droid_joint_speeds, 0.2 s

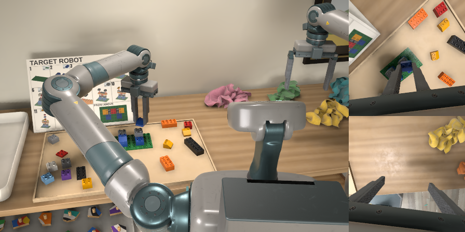R joints 134 29 -121 71 -53 97 -146, 654 -260 260, 0 0 -100, 0 -100 0, 128. L joints 121 47 -114 90 110 -90 19, 636 345 107, 1 0 -100, -33 -94 0, 30. Torso joints 447. Base. Camera -571 167 859, 85 3 -52, 4 -100 1

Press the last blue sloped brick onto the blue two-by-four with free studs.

[0.00, 0.00, 0.00, 0.01, 0.00, -0.01, 0.00, 0.00, 0.14, 0.13, -0.15, 0.30, 0.03, 0.08, 1.17, 1.00, 0.003, 0.000, 0.000, 0.00]
